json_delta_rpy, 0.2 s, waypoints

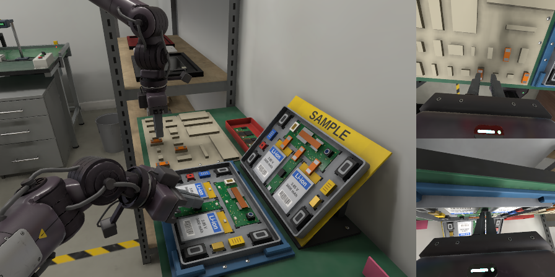R 452 58 23, 77 25 -59, -30 95 1, 2. L 419 353 42, 0 0 -100, 0 -100 0, 23. Base. Camera 358 -368 399, 24 85 -47, 96 -28 0

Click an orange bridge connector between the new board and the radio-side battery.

{"right": {"position": {"x": -1.2, "y": -3.1, "z": -13.2}, "rotation": {"roll": -1.0, "pitch": 2.0, "yaw": -0.3}, "grip": 0.06}, "left": {"position": {"x": -8.3, "y": 17.4, "z": -11.2}, "rotation": {"roll": 0.3, "pitch": 0.2, "yaw": 0.3}}, "base": {"forward": -0.6, "left": 0.0, "turn_left": 0.0}}
